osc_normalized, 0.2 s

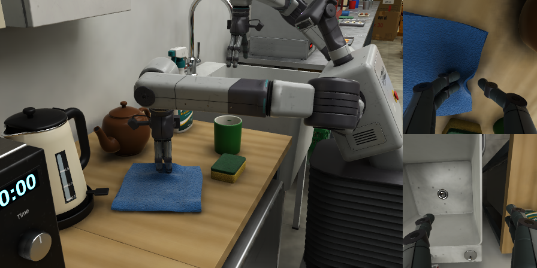R 545 43 190, 0 0 -100, 0 100 0, 126, tips 0 -75 146, 12 74 147, -12 74 147. L 552 579 34, 6 -14 -99, 44 -89 15, 32, tips 0 23 145, 12 -26 147, -12 -26 147. Camera 96 1353 501, 38 -83 -40, -91 -41 0

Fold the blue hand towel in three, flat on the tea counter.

[0.001, 0.002, -0.001, 0.000, 0.000, 0.000, -1.00, 0.000, 0.000, 0.000, 0.000, 0.000, 0.000, 0.000, 0.000, 0.000, -0.047, -0.032, 0.058, 0.037, 0.020, 0.001, 0.47, 0.000, 0.000, 0.000, 0.000, 0.020, -0.001, 0.000, 0.014, 0.000]
